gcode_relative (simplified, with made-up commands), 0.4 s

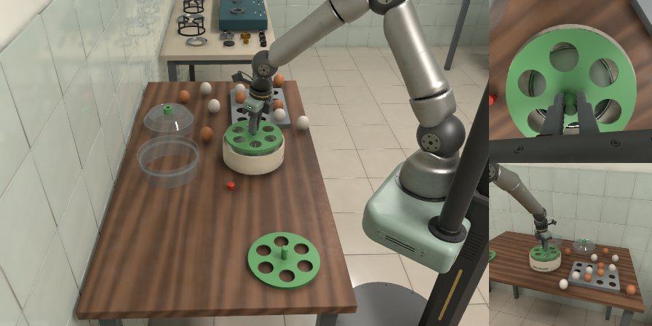R 552 120 121, 14 2 -99, 14 -99 0, 15. Base. Camera -155 1086 872, 49 -64 -60, -79 -61 0

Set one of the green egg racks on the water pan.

G91 G1 X0.0 Y-0.4 Z-16.4 A0.0 B0.0 C0.0 S11.0
